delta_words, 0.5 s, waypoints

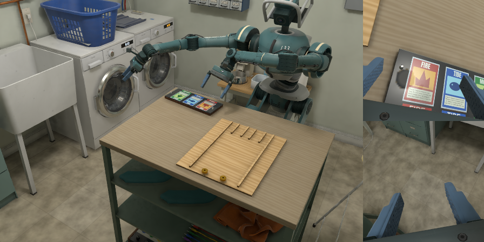R -322 802 1749, -69 71 -11, -17 -1 99, 60. L 163 766 1503, -51 74 -43, -78 -19 59, 110. Base. Camera 875, 0 53 85, 100 -1 0

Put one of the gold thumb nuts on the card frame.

R away 1 tipaway 0 L right 0 B500499515
